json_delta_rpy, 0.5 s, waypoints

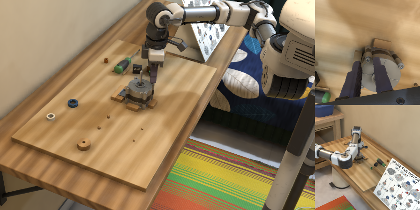R 651 30 111, 0 0 -100, -65 76 0, 20. Base. Camera -33 1008 898, 44 -66 -60, -79 -61 9

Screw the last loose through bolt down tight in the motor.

{"arm": {"position": {"x": -0.4, "y": 0.7, "z": -15.1}, "rotation": {"roll": 0.0, "pitch": 0.1, "yaw": 22.0}, "grip": 0.00}}
